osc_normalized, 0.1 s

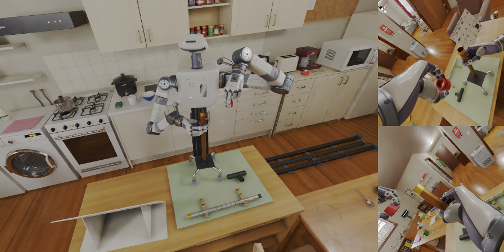R 482 27 381, 7 100 -1, 100 -7 2, 0, tips 18 45 122, 22 57 121, 5 56 120, -11 41 64, -22 39 60. L 454 147 499, 0 0 -100, -89 46 0, 31, tips 15 -24 124, 24 -70 125, 6 -69 125, -10 -43 56, -22 -42 51. Base. Camera 1212 -19 927, -80 -5 -59, -1 100 -8

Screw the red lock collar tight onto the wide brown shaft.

[0.000, 0.000, 0.000, 0.000, 0.000, 0.000, 1.00, 0.000, 0.000, 0.000, 0.000, 0.000, 0.000, 0.000, 0.000, 0.000, 0.000, 0.000, 0.000, 0.000, 0.000, 0.000, 0.029, -0.124, 0.055, 0.000, 0.000, 0.000, 0.67, 0.000, 0.000, 0.000, 0.002, -0.006, 0.001, 0.000, 0.000, 0.000, 0.000, 0.000, 0.000, 0.000, 0.000, 0.000, 0.000, 0.000, 0.000]
